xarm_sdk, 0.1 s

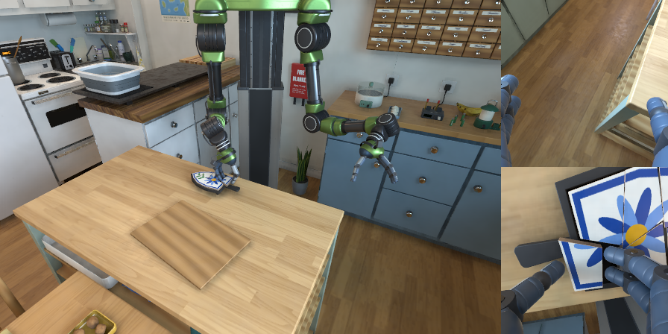R 417 -148 902, -2 -3 -100, -55 -84 4, 40, tips 0 -29 145, 12 28 146, -12 28 146. L 537 425 988, 75 -4 -65, -9 -99 -5, 126, tips 0 75 145, 12 -74 147, -12 -74 147. Base. Camera 1424 -29 1591, -85 -1 -53, -2 100 0
right.set_servo_cartesian([417.4, -148.2, 902.1, 177.8, 0.2, -33.3])
right.set_gripper_position(271)
right.move_thumb(0.0, -29.2, 145.1)
right.move_index(11.5, 28.0, 146.2)
right.move_middle(-11.5, 28.3, 146.2)
left.set_servo_cartesian([537.3, 424.8, 988.2, -176.0, -49.0, -8.5])
left.set_gripper_position(850)
left.move_thumb(0.0, 75.2, 145.4)
left.move_index(11.5, -74.1, 146.5)
left.move_middle(-11.5, -74.1, 146.5)
base.move(0.0, 0.0, 0.0)

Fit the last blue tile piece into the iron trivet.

right.set_servo_cartesian([417.8, -148.6, 907.7, 167.4, -0.1, -33.9])
right.set_gripper_position(275)
right.move_thumb(0.0, -29.4, 145.1)
right.move_index(11.5, 28.5, 146.1)
right.move_middle(-11.5, 28.0, 146.1)
left.set_servo_cartesian([537.5, 424.9, 988.0, -176.1, -48.9, -8.3])
base.move(0.0, 0.1, 0.0)
